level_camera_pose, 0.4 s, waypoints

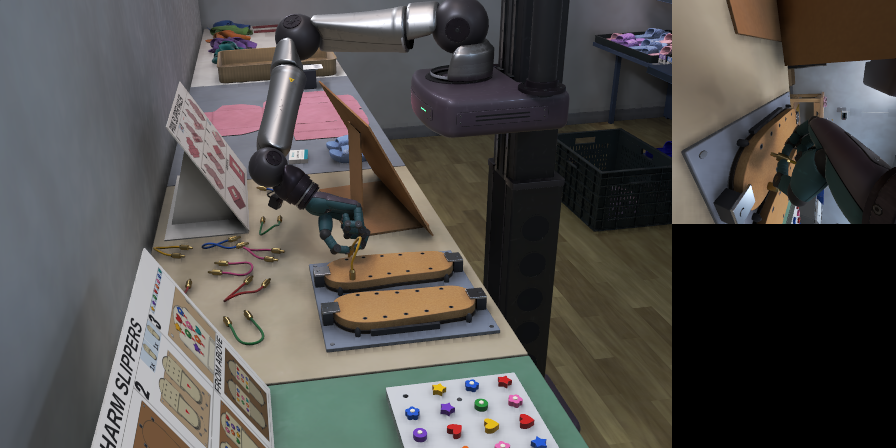R 8 631 1233, 31 74 -59, 89 0 46, 0, tips 18 35 106, 19 55 108, 7 45 63, -10 42 56, -22 41 51. Base. Camera 689, -2 42 91, 100 4 0
R502658558531574441589500546000t500500500i500500500m500500500r500500500l500500500 B500500500

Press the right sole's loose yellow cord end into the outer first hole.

R502658560536565433589499546000t502515491i504485490
